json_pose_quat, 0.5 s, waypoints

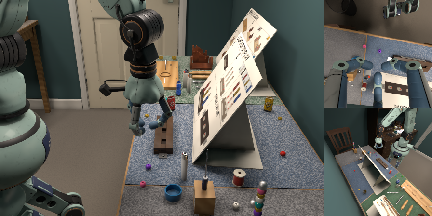R 300 -274 132, 0 0 -100, 67 74 0, 20, tips 0 -20 131, 14 8 131, -14 8 131. Base. Camera 112 -912 548, 30 83 -47, 94 -34 0
{"arm": {"position": [0.300, -0.274, 0.132], "rotation": [0.001, 0.357, 0.934, -0.001], "gripper": 0.020, "thumb": [0.000, -0.020, 0.131], "index": [0.014, 0.008, 0.131], "middle": [-0.014, 0.008, 0.131]}, "base": [0.000, 0.000, 0.000]}

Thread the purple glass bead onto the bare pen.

{"arm": {"position": [0.308, -0.267, 0.069], "rotation": [0.000, 0.429, 0.903, 0.001], "gripper": 0.024, "thumb": [0.000, -0.019, 0.132], "index": [0.017, 0.010, 0.133], "middle": [-0.017, 0.010, 0.133]}}
